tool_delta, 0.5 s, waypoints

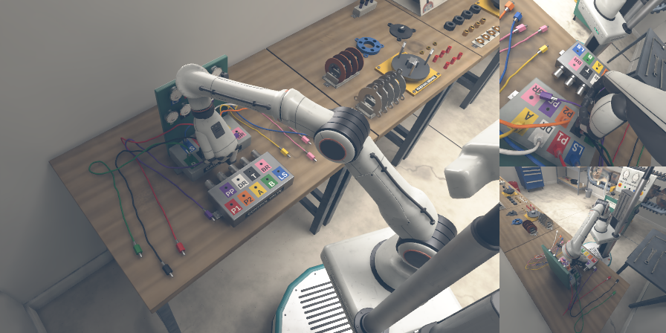R -64 990 742, -22 95 22, 67 31 -67, 0, tips 26 62 153, 26 81 156, 9 64 89, -14 61 80, -31 59 72. Base. Camera 1059, 4 82 57, 100 -5 0

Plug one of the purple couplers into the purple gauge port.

R514483431500500500501t501515492i503483491m500500501r500500500l500500501 B500500500
